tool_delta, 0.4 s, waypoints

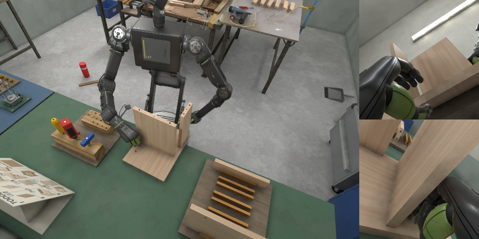R -171 934 589, 32 93 -17, 72 -36 -60, 0, tips 21 44 80, 17 47 124, 6 44 75, -10 40 67, -22 39 60. L 55 972 750, -54 1 -84, 2 100 0, 42, tips 15 -18 124, 21 -75 125, 4 -75 125, -13 -76 121, -28 -78 110. Base. Camera 1778, 4 77 64, 100 -6 0

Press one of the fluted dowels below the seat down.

R498501502t500500500i499501501m500500500r500500500l500500500 L499501502500500500499t500500500i500499501m500500500r501500500l500500500 B500500500
